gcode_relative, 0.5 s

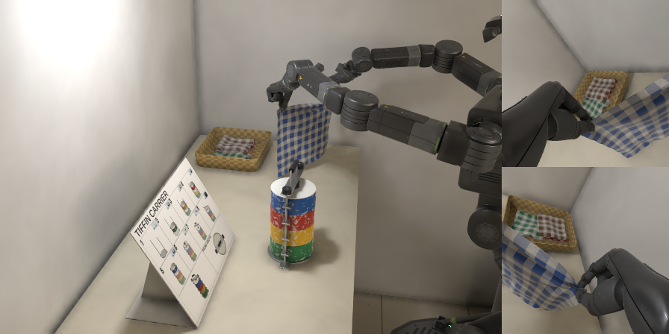R 673 -180 258, 7 10 -99, 98 -18 5, 0, tips 16 39 123, 20 53 124, 6 45 63, -11 43 56, -22 42 51. L 734 50 293, 11 -15 -98, -94 32 -15, 0, tips 15 -41 126, 17 -52 126, 6 -45 62, -11 -43 56, -22 -42 51. Base. Camera -251 1588 954, 53 -72 -44, -81 -59 0

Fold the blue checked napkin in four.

T1 G91 G1 X-18.7 Y5.8 Z-24.3 A0.1 B0.3 C0.0 S0.0
T2 G91 G1 X-19.4 Y4.1 Z-24.7 A0.3 B1.1 C0.0 S0.0
